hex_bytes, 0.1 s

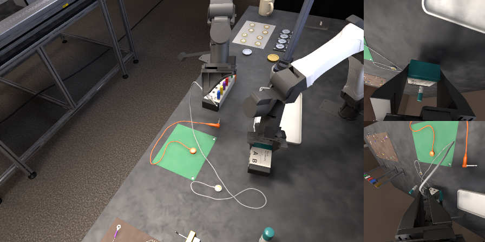R 30 576 606, -6 78 -62, 31 61 73, 12. L 207 726 482, -15 90 -42, 97 5 -24, 65. Camera 792, -6 76 65, 100 8 0

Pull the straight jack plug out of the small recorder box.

7B288485675C78786CFAB85E7BB86D7B07B17E6455
